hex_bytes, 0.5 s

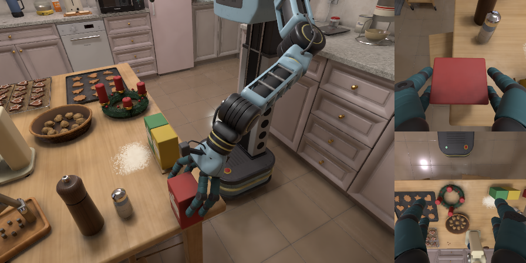R -187 84 836, 0 100 0, 44 0 -90, 112, tips 19 -66 131, 19 66 131, -19 66 131, -19 -66 131. L -35 430 326, -52 81 -27, -45 0 89, 90, tips 19 53 131, 19 -53 131, -19 -53 131, -19 53 131. Camera 510, -2 61 79, 100 3 0

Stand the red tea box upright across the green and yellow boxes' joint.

8008008008008008000008008008008008008008008008008008008007FA7F98428008008006B98007548048008AC8048008AD804800752804
